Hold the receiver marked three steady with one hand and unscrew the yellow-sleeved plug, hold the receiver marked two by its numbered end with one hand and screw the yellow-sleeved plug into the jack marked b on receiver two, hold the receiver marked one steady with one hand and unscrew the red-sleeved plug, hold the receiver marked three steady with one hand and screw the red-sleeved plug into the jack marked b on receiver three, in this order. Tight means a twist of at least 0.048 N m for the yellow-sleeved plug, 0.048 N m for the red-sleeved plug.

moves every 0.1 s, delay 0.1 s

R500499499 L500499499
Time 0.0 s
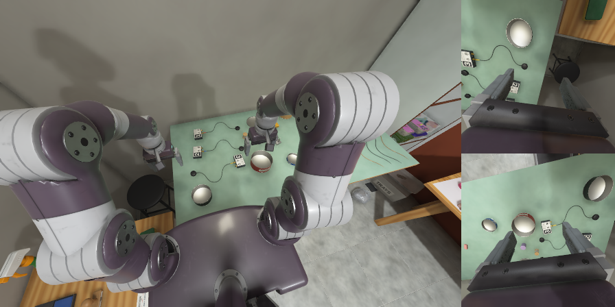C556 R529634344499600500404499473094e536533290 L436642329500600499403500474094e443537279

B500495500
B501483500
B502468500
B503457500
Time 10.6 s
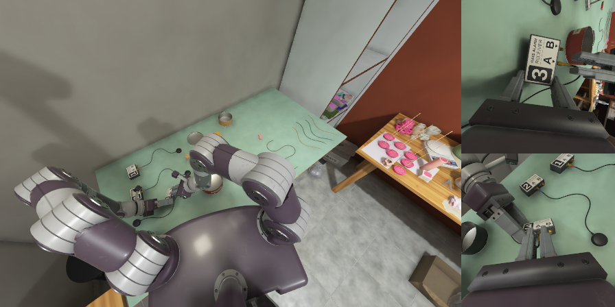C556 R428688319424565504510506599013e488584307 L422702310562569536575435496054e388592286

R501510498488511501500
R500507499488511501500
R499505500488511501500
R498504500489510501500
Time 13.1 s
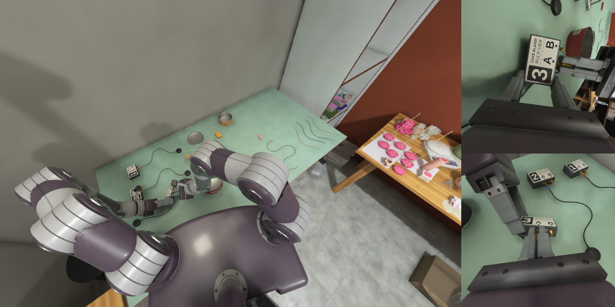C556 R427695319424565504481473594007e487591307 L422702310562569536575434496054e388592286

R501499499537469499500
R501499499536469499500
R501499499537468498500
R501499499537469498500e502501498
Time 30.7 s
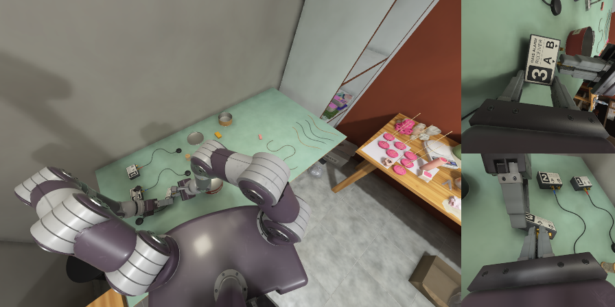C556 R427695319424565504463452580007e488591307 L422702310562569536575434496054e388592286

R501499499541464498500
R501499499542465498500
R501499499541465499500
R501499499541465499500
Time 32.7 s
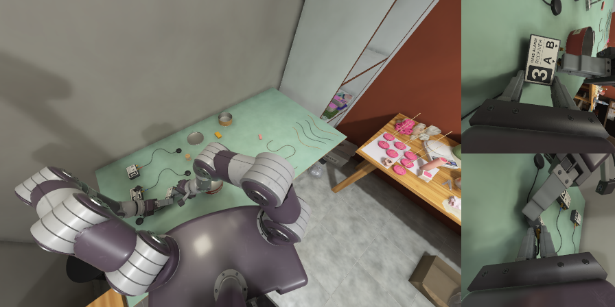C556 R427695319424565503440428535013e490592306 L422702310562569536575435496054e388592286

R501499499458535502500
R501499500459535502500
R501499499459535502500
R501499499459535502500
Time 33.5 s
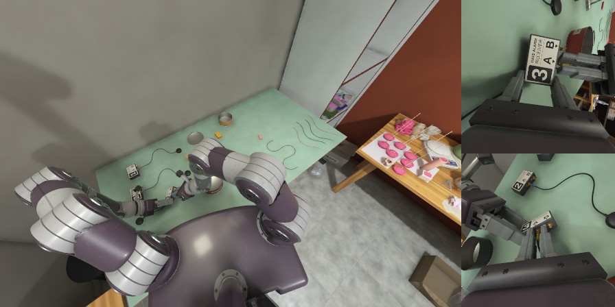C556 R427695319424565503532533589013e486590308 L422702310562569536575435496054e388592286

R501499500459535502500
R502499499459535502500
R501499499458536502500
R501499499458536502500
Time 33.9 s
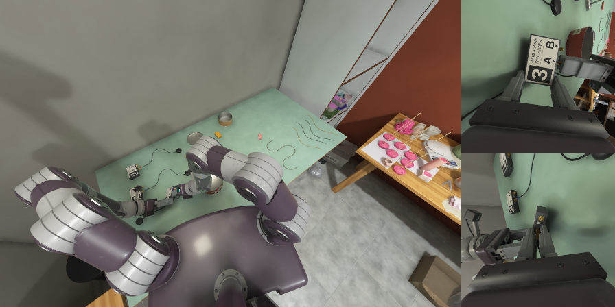C556 R427694319424564503563573526013e484590309 L422702310562569536575435496054e388592286

R501499499459535502500
R501499499462532501500
R501499499477519501500
R501499500
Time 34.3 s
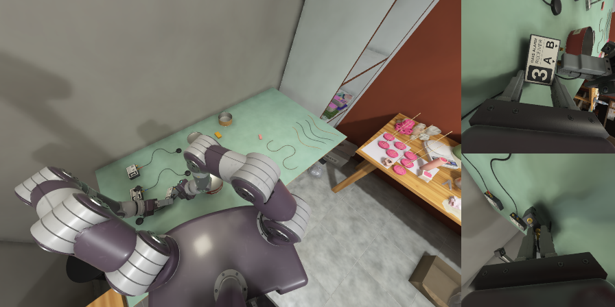C556 R427694319424565503556568452013e483589310 L422702310562569536575434496054e388592286

R502499500499501500500
R502499499500500500486
R501499499
hold
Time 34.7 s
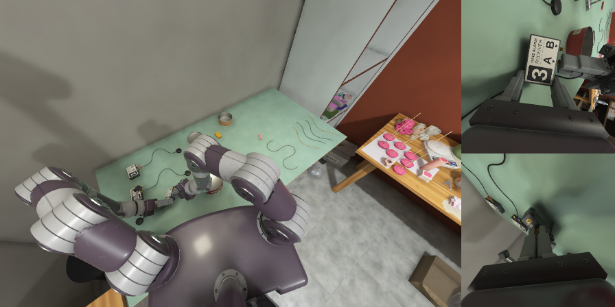C556 R427694319424565503554567449007e482589310 L422702310562569536575435496054e388592286

hold
R501499499503497500500
R501499499518485499500
R501499500533472499500
R501499500540466499500
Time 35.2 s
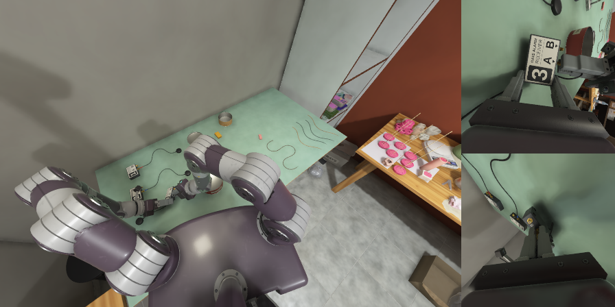C556 R427694319424565503559572463007e483589310 L422702310562569536575434496054e388592286

R501499499541465499500
R501499499541466499500
R501499499542465499500
R501499499541465498500
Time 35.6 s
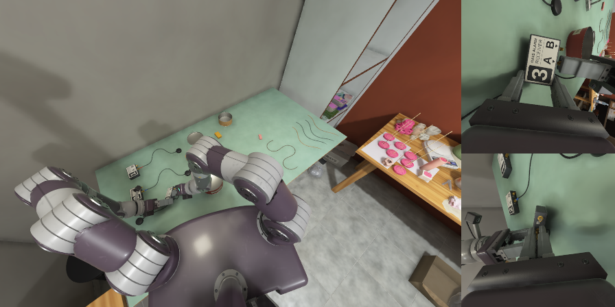C556 R427694319424565503560568543007e484590309 L422702310562569536576435496054e388592286

R501499500541465498500e502501499
R501499499542465499500
R501499499541465499500
R501498499541465498500
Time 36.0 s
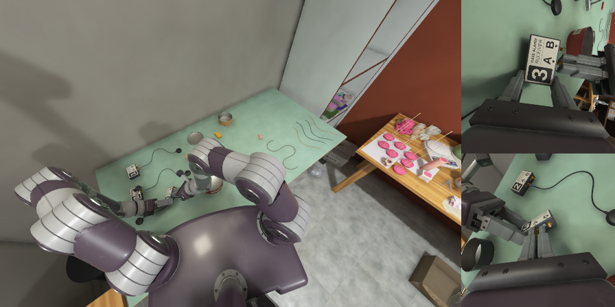C556 R427694319424565504521520596007e486590308 L422702310562569536576435496054e388592286

R501499499541464499500
R501499499541464499500
R501499500542465498500
R501499499541465498500
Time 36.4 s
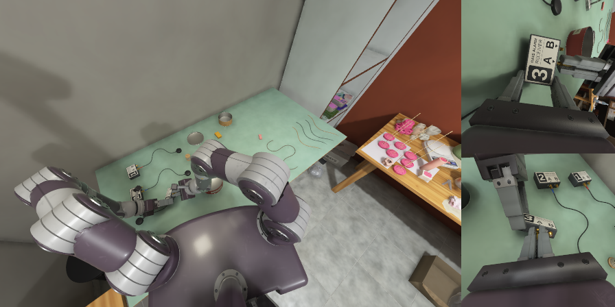C556 R427694319424565503463452580007e488591306 L422702310562569536576435496054e388592286

R501499499541464499500e502502499
R501499499541465499500
R501499499541465498500
R501499499541465498500
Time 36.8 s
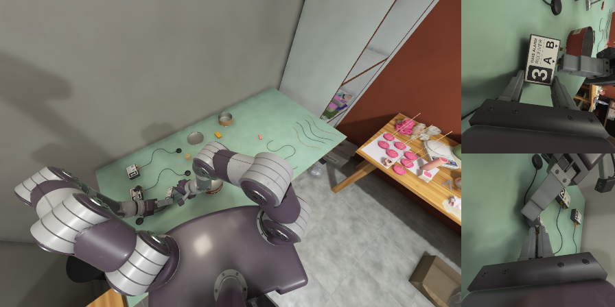C556 R427694319424565503437425519007e490591306 L422702310562569536576435496054e388592286

R501499499539467499500
R501499499524480499500
hold
R501499499501499500500
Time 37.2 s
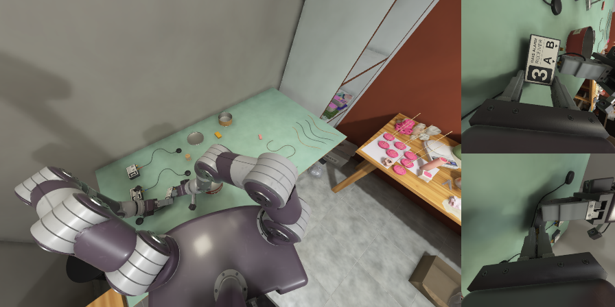C556 R427694319424565504442434452007e492592304 L422702310562569536576435496054e388592286

hold
R501499499500500500510
R501499499500500500506
hold
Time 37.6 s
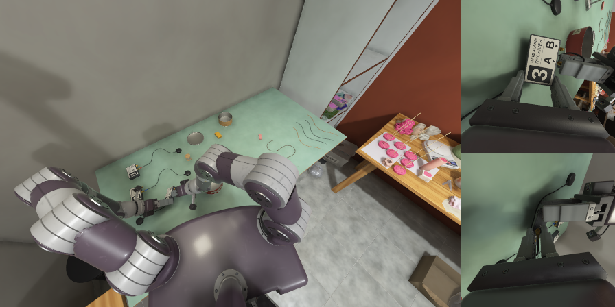C556 R427694319424565504442435451017e492592304 L422702310562569536575434496054e388592286

hold
R502499500497503501500
R502499500482515501500
R501499499467528502500
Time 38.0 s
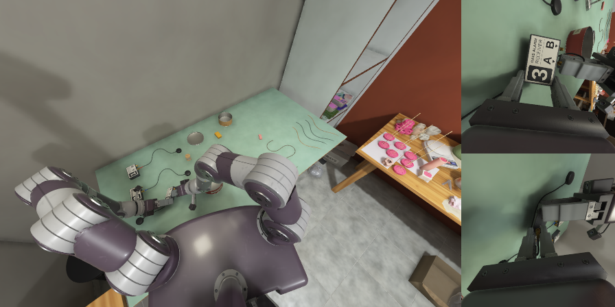C556 R427694319424565504440432458013e492592304 L422702310562569536575434496054e388592286

R501499499460534502500
R501500499459535502500
R501499499459535502500
R501499499459535502500
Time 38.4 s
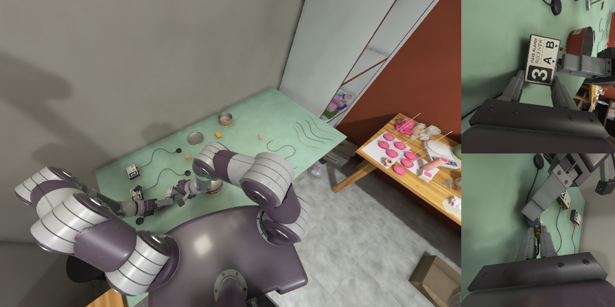C556 R427694319424565504440428536013e489591306 L422702310562569536575435496054e388592286

R501499500459535502500
R502500499459535502500
R502499499459535502500
R501499499459535502500
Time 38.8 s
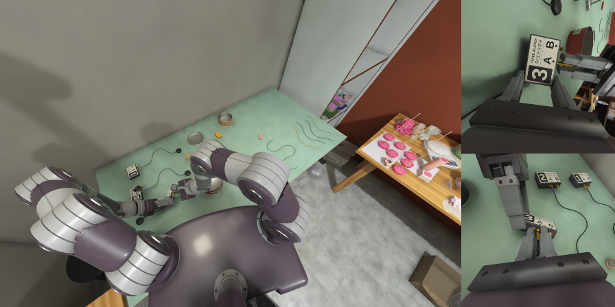C556 R427694319424565503479470593013e487591307 L422702310562569536575435496054e388592286

R501499500458536502500
R501499499459535502500
R501499499459535502500
R501499499459536502500
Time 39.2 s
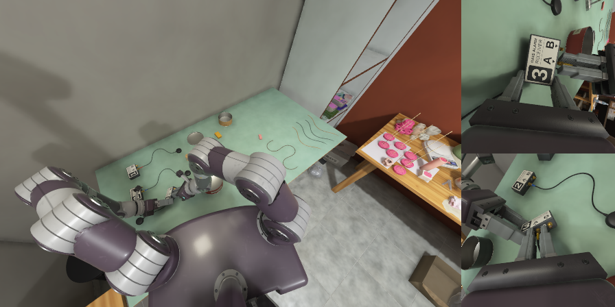C556 R427694319424565503531532589013e485590309 L422702310562569536575435496054e388592286

R501499499459536502500
R501499500459535502500
R501499500459535502500
R501499499459535502500
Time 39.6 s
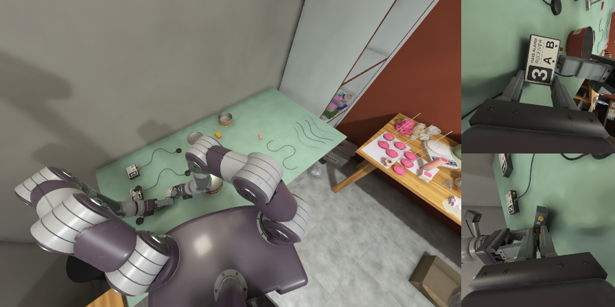C556 R427694319424565504565575515013e483589310 L422702310562569536575435496054e388592286

R501499499459535502500
R501499499462532502500
R501499499477520501500
R502499499492507500500
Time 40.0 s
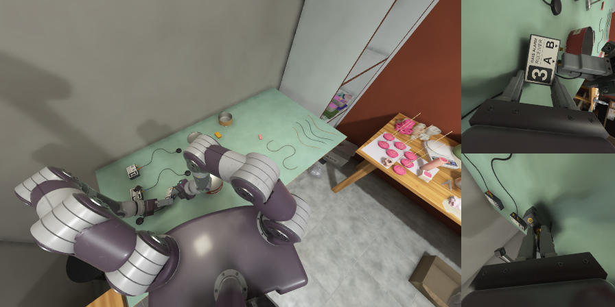C556 R427694319424565504555568452013e482589310 L422702310562569536575435496054e388592286

hold
R501499500500499500486
hold
hold
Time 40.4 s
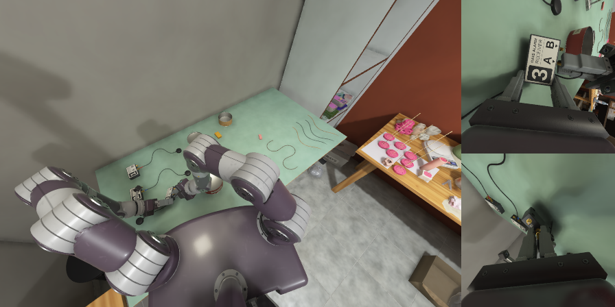C556 R427694319424565503555566449007e482589311 L422702310562569536575434496054e388592286

hold
R501499499503498500500
R502499499518485500500
R502499499534472499500
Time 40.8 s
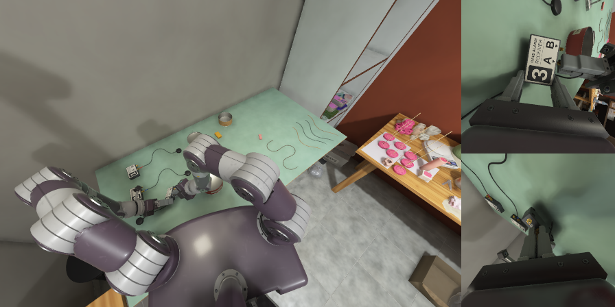C556 R427694319424565503557569455007e482589311 L422702310562569536575434496054e388592286

R501499500540467499500
R501499500541465499500
R501499499541465498500
R501498499542465498500
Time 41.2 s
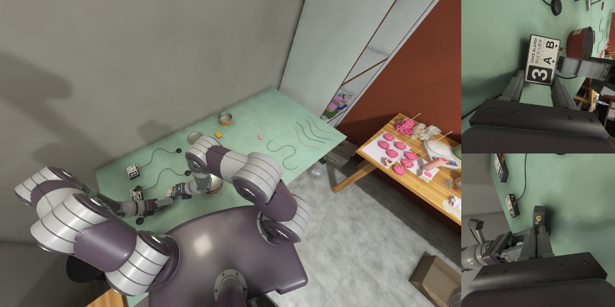C556 R427695319424565503562571533007e484590310 L422702310562570536576435496054e388592286

R501499499541465499500
R501499499541465499500
R501499500541465499500
R501499500541465499500
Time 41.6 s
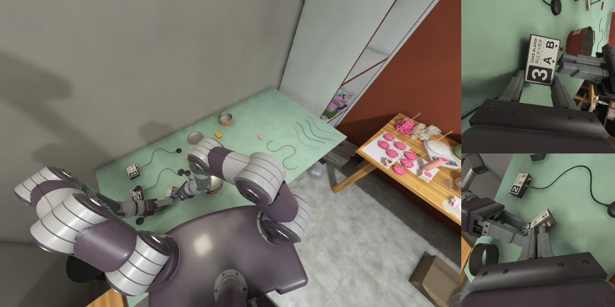C556 R427694319424565504528527592007e485590308 L422702310562569536575435496054e388592286

R501498499542464498500
R501498499542465498500
R501499499541465499500e502501498
R501499499541464499500
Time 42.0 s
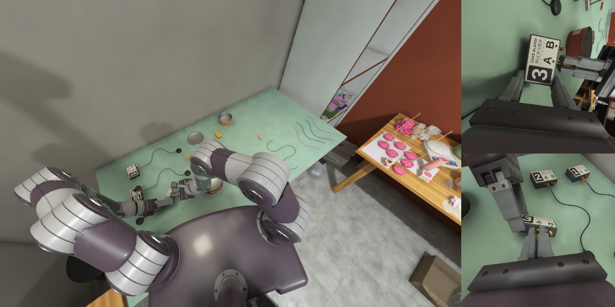C556 R427694319424565504475465590007e487590307 L422702310562569536575434496054e388592286

R501499500541465498500
R501499499541465498500
R502499499541465499500
R502499499541465499500
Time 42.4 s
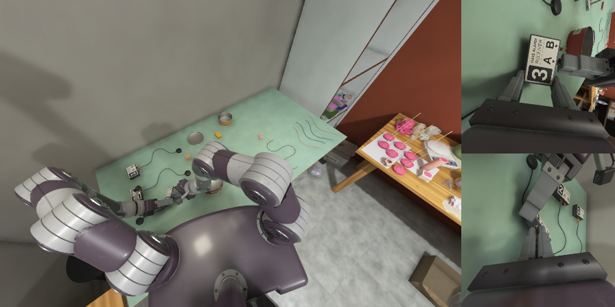C556 R427694319424565504439426529007e489591306 L422702310562569536575435496054e388592286

R501499499541465498500
R501499499539467498500
R501499499524479499500
R501499499508493500500
